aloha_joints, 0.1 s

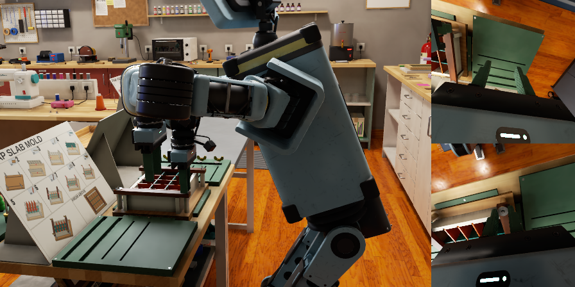R joints 101 0 -94 107 -101 89 -73, 315 81 80, 0 0 -100, 0 100 0, 21. L joints 139 62 -113 136 -81 82 -109, 347 256 183, -1 0 -100, 0 100 0, 50. Torso joints 445. Base. Camera -27 1306 555, 19 -95 -26, -98 -19 -2
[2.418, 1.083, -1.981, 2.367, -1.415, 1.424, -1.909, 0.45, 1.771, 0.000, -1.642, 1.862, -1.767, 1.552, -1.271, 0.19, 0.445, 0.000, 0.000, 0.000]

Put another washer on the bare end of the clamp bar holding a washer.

[2.418, 1.083, -1.981, 2.367, -1.415, 1.424, -1.909, 0.45, 1.768, 0.000, -1.646, 1.860, -1.771, 1.549, -1.276, 0.00, 0.445, 0.000, 0.000, 0.000]
